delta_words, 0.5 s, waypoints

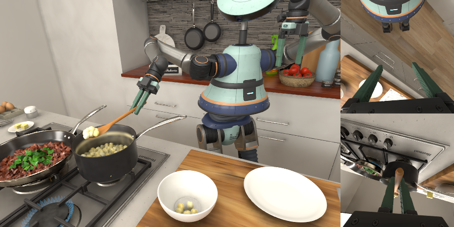R -155 329 767, -46 65 -60, 87 20 -45, 12. L 437 176 812, 0 100 0, 96 0 29, 80. Camera 501, -2 41 91, 100 5 0

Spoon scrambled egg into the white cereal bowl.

R left 3 up 3 away 3 tipnear 1 ccw 1 tipleft 1 close 12 L right 0
